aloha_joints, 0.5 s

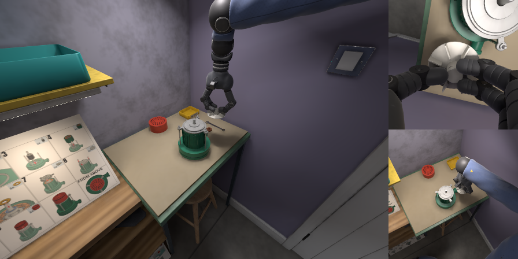R joints 135 34 -125 109 -73 31 107, 721 -206 199, 1 -1 -100, 63 78 -1, 10, tips 0 -18 158, 15 13 160, -15 16 161. Torso joints 525. Base. Head -8 36. Camera 142 -17 536, 80 -12 -59, -15 -99 0
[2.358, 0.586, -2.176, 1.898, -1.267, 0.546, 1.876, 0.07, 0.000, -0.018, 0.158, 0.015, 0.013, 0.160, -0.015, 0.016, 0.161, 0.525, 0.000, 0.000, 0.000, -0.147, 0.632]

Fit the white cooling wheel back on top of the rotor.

[2.365, 0.475, -2.075, 1.937, -1.239, 0.603, 1.909, 0.00, 0.000, -0.011, 0.155, 0.015, 0.007, 0.157, -0.015, 0.008, 0.156, 0.526, 0.000, 0.000, 0.000, -0.145, 0.632]
